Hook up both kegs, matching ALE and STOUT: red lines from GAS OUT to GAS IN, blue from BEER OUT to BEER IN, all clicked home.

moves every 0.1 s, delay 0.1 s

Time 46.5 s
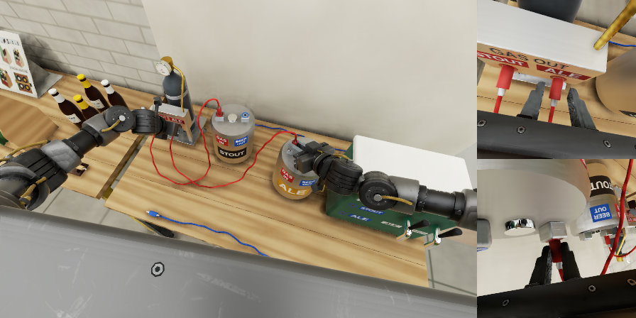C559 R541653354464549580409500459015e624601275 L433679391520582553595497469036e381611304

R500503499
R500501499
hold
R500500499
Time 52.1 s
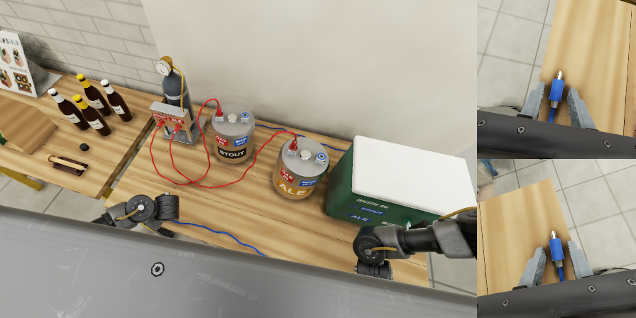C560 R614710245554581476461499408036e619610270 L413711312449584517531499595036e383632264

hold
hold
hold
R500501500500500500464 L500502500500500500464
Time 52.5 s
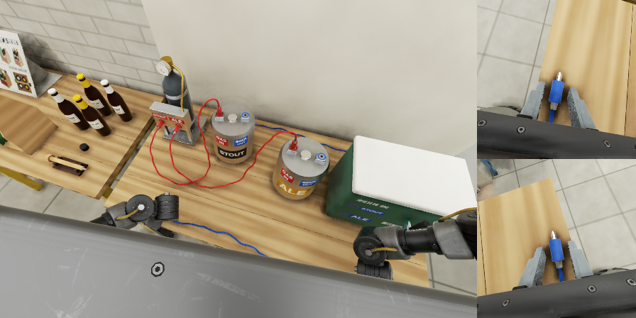C560 R615711245554581476461499408036e619611270 L413711312449584517531499595036e384632264

L500502500
hold
hold
hold
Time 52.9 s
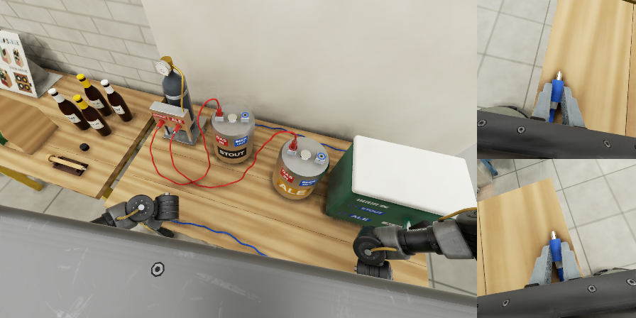C560 R615711245554581477461499408016e619611270 L413711312449584517531500595016e383632264

hold
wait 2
R497491503500498501500 L505490500501500499500
R494482506499495503500 L512477500502499497500
R492481508498491507500 L520470500504496493500
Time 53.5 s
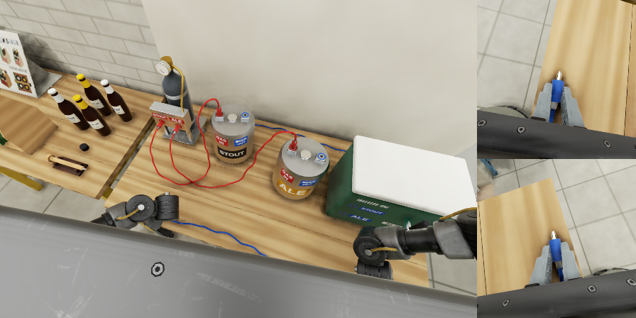C560 R614710245554581477462499408016e619610270 L413709312449584518531499595015e383632263

R493485508498487509500 L525470501507494489500
R493489509498485510500 L528474502509493486500
R493491510499485511500 L529477503510493485500
R492493512499485511500 L531479504510492485500
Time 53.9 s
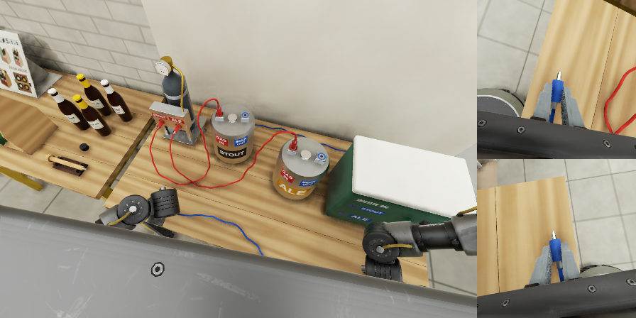C560 R611702249547587483478493403015e625603271 L423697313461589522523487596015e385634255

R491493512500485511500 L533479505509493484500
R491494513501485510500e521484482 L537478506509493483500
R491495512502486510500 L540477506508493484500
R491496512502486509500 L544476507508493484500
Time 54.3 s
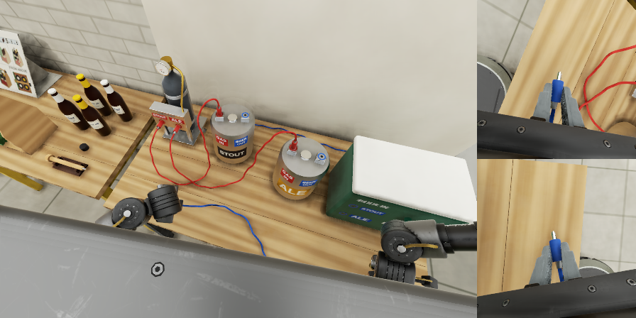C560 R608699254537593492501491400015e632596266 L436688314479593530508471595015e387635251

R491496513502487509500 L546476507508494483500
R490497513503488508500 L549476509508494483500
R489497513504488508500 L550476510507494483500
R489497514504487508500e513490480 L553475510507494483500
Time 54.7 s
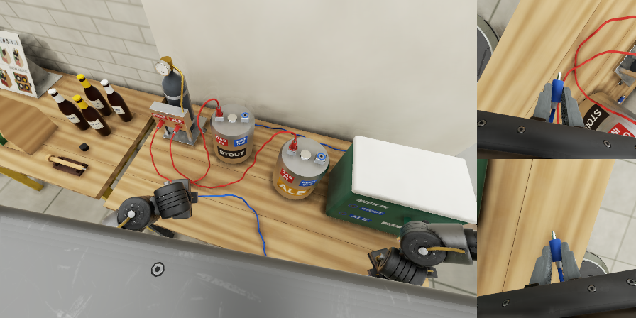C560 R604697259526597501520495402015e638591260 L455678317497592540491460591015e392638254

R490497514504487507500e512493477 L553476510506495484500e519504531
R489498514505488506500 L553477510505495485500e522502535
R488499515506488506500 L554477511505495485500e525500536
R487499516507487506500 L553478511505495485500
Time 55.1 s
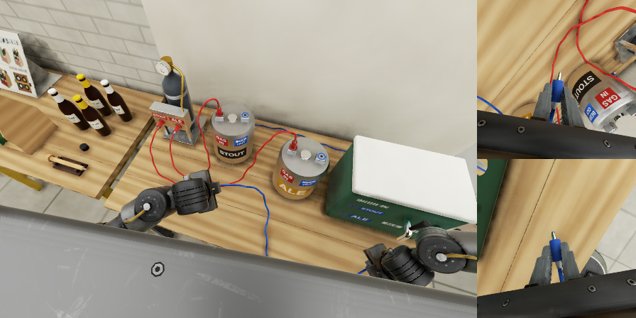C560 R599696265516598510537504407015e642588253 L477667322513587548474456586015e401640267

R488499517507487505500 L554479512504495485500
R487499517508487504500 L553480511503496485500
R487500516509487504500 L554479512503496485500
R487500516509486503500 L554480512502496486500
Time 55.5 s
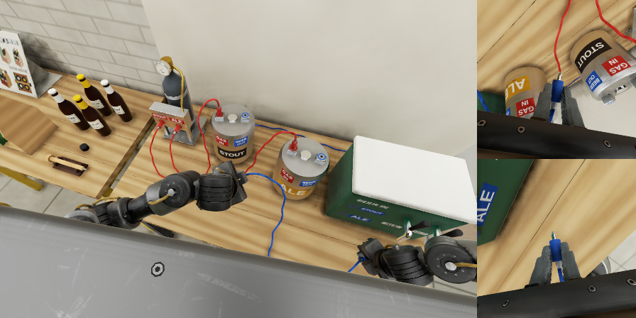C560 R594695272506597522553515416015e644587248 L499658326527579555459458581015e412637285

R487500517510486501500 L554481513502495486500
R487501517510487500500 L554482513501495486500
R488501516510487499500 L553482515501495486500
R489501516511487498500 L554484513500495486500
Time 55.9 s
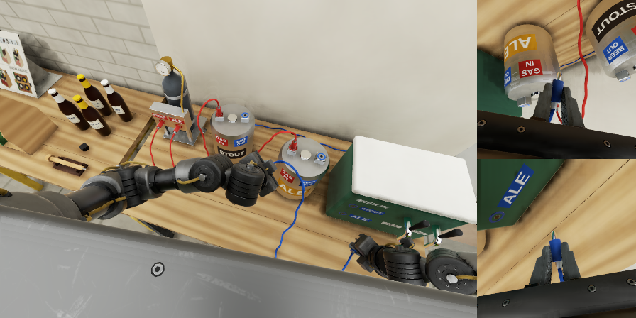C560 R589695279499594535567526431015e644590245 L521649331538571560446465576015e426627307

R490501515511487496500 L553483514500495485500
R491501514511487495500 L553485514499494485500
R492501514511487493500 L552487515498493484500
R495501514511487492500 L550492515497492484500
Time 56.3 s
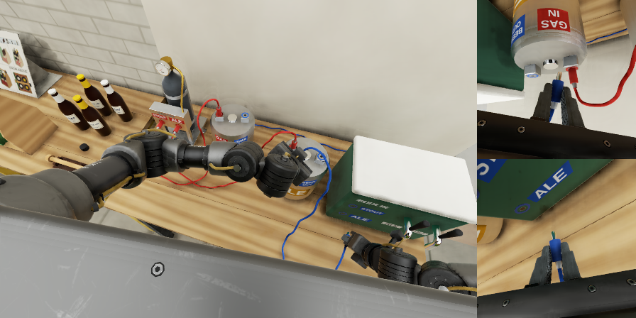C560 R585695286496588548580532449015e642595244 L543642337546562563434477571015e443613321

R496501514511488491500 L544497514496491484500
R498501514509490492500e493514495 L532504510496492487500
R499501512506493493500e495510496 L520510506497494491500
R499500509504496496500 L509509503
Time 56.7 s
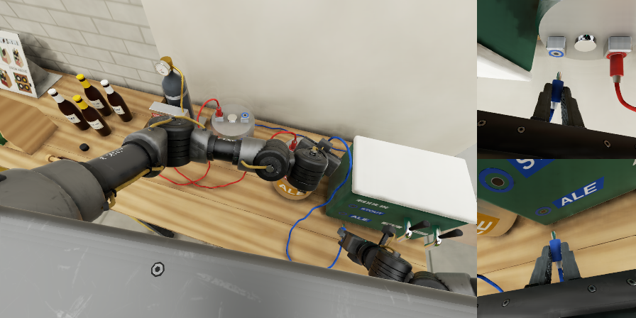C560 R584695291497581559591527467015e638601243 L562640342551555566423496563015e458605323

R499500504
L499502501500500499500
hold
hold
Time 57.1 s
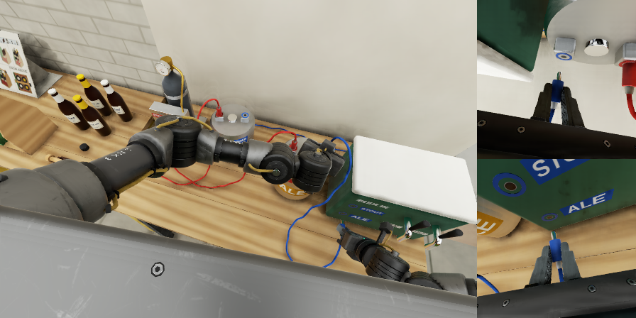C560 R584694294498579562593525472015e638602243 L564642343552554567421500561015e460605322

hold
hold
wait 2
R501501507 L499508500499500500500
R503500514 L499515500499500501500
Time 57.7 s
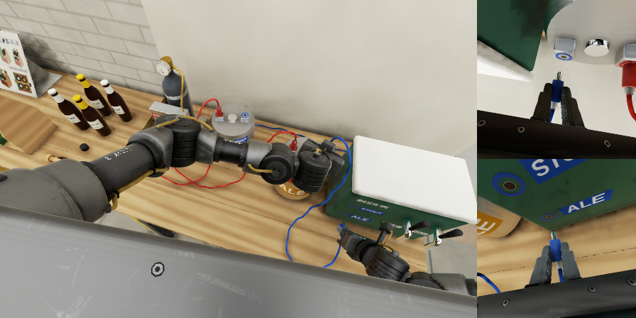C560 R584694294498579562592525472015e638602243 L564642343552554567421500561015e460604322

R503500515 L499516500
R503500512 L499513500
R503501509 L499510500
R503501509 L500510499
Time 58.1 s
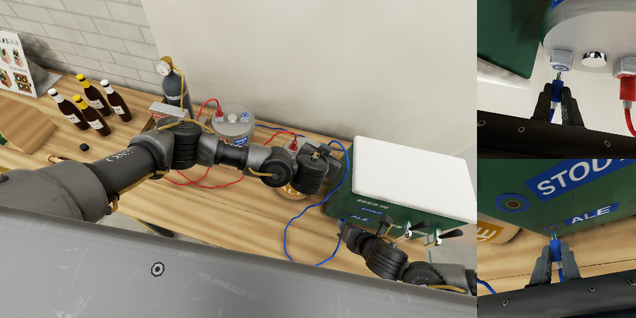C560 R585694299498579562592525471015e638600245 L564648343551555566421500561015e460606321

R503501510 L500511499e503498500
R503501512 L499514499
R505501516 L500519499
R505501518500500500500 L500522499
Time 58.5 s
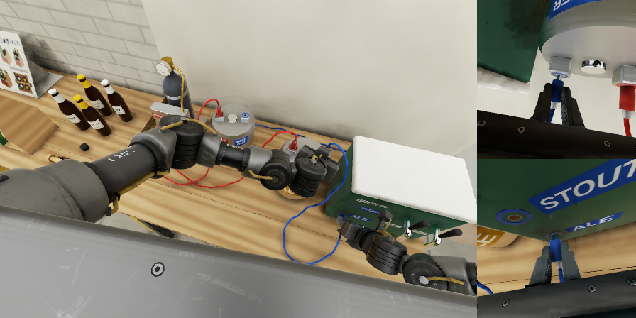C560 R586694302497579561593525472015e639599248 L564651344552553567421500561015e462605322

R505502517 L500521499
R504502515 L500516499
R502502507 L500510499
R501501503 L500504499
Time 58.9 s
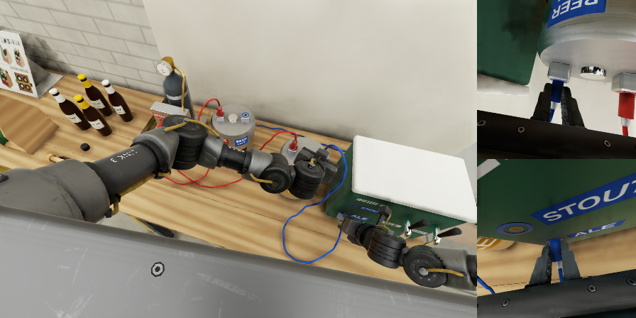C559 R587695305497580560593525472015e639598250 L565653345552551568420500561015e464605323

R500501500 L500501499
R499501499 L499499500
R499501499
hold
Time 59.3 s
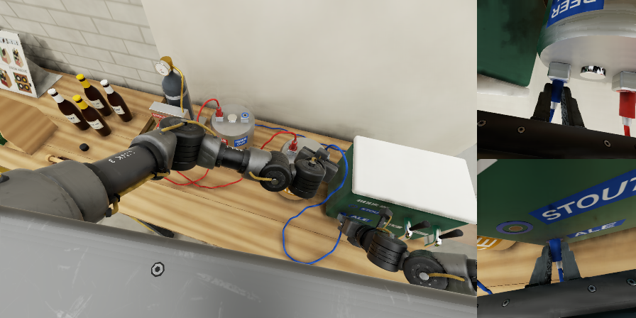C560 R586694303497579561593525472015e638599247 L564652343552554566421500561015e461606321

hold
hold
L499499499
R498501497
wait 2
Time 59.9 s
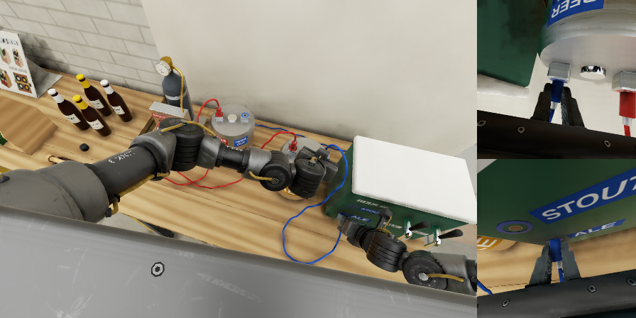C560 R586694303498579562592525472015e638599247 L564653343551555566421500561015e461606321

R498501497500500500521 L499499499500500500521
hold
hold
hold
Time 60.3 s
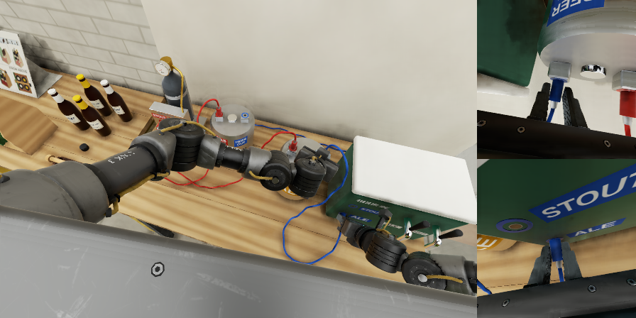C560 R586695303498579562592525472025e638600247 L564652343551555566421500561028e461606321

R501500499 L498500499
R501492494 L492495492500501500500
R501481487499500501500 L483488484501503499500
R501468481497501502500e517475487 L474483479502509498500
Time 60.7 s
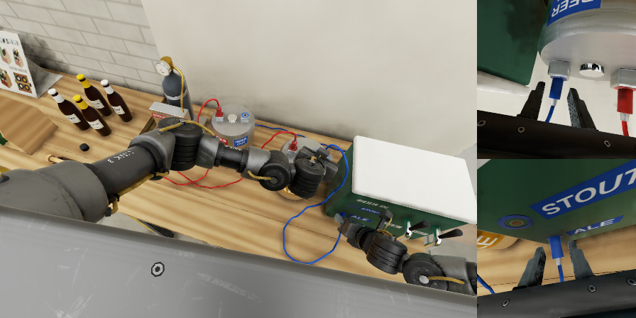C560 R586693302498579562592525471036e639599246 L563651342552555566421500562036e459606321

R502461479495502504500e520466485 L469482479502515498500e462477526
R504458482494504505500e521461484 L464483483503519499500
R505458486494504506500e519458485 L461485487504520501500
R505463491494504505500e515462487 L458486491504519505500
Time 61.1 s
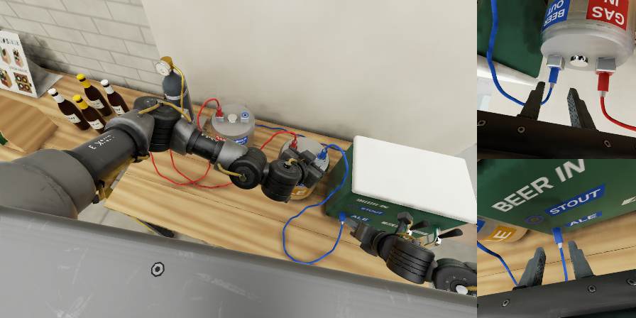C560 R587678294496582557590528467036e646587240 L551643334564552557434499575036e446597332

R506467495495504504500e511466490 L454485494504518508500
R506471498496504503500 L451484498504516511500
R506474499496503503500 L450485501504514513500
R506477501497503502500 L452486504504511515500
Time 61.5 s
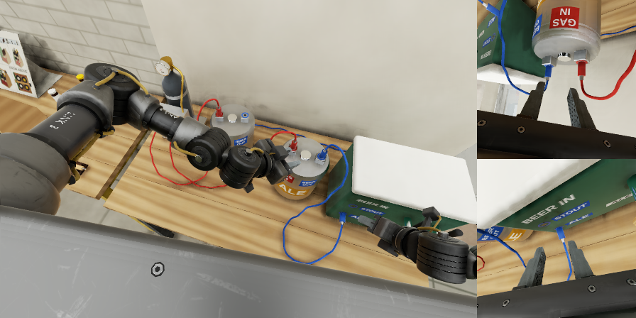C560 R590663291493585552586531460036e651572235 L532636331571555543455489589036e426583339

R507478503497504501500 L454486507503509518500e488432512
R507479504497504501500 L457487509502507519500e501424510
R508478505497503501500 L458487511501505520500e507424505
R509478506497504501500 L459488511501504521500
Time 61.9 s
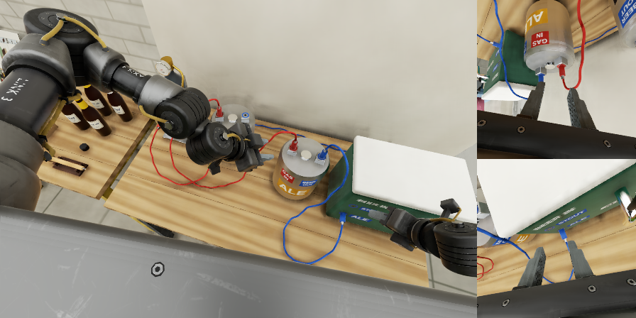C560 R592653292494587549583531455036e653564235 L514630334563568537472476593036e418558343

R509477508497504501500 L461487511500503522500
R508479509498504501500 L463489510499502522500
R509481510498504500500 L466489510499501522500
R509484510498504500500 L468489510498500522500
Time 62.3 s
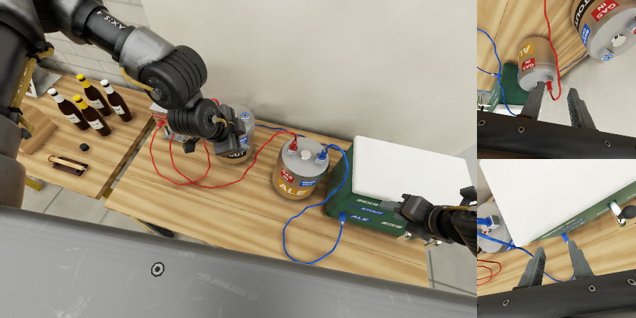C560 R596643295495588546580531450036e654558236 L498624338543583534485469594036e422534342

R508485510498504500500 L471489510498500521500
R511479515498505500500 L472490509497500521500e521466489
R515472522498507499500 L473491507496499521500
R518469529499509499500 L474492506496499521500
